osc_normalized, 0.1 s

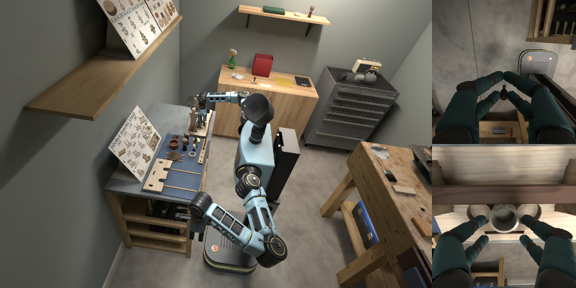R 380 -564 61, -6 0 -100, -1 -100 0, 52, tips 18 -34 131, 19 34 131, -19 34 131, -19 -34 131. L 261 417 220, 0 1 -100, 0 -100 -1, 0, tips 19 6 130, 19 -7 130, -19 -13 131, -19 12 131. Base. Camera 229 875 1155, 1 -74 -67, -99 -11 11

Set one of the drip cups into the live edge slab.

[0.000, 0.000, 0.000, 0.000, 0.000, 0.000, 0.06, 0.000, 0.000, 0.000, 0.000, 0.000, 0.000, 0.000, 0.000, 0.000, 0.000, 0.000, 0.000, 0.000, 0.000, 0.000, 0.000, 0.000, 0.000, 1.00, 0.000, 0.000, 0.000, 0.000, 0.000, 0.000, 0.000, 0.000, 0.000, 0.000, 0.000, 0.000, 0.000, 0.000, 0.000]
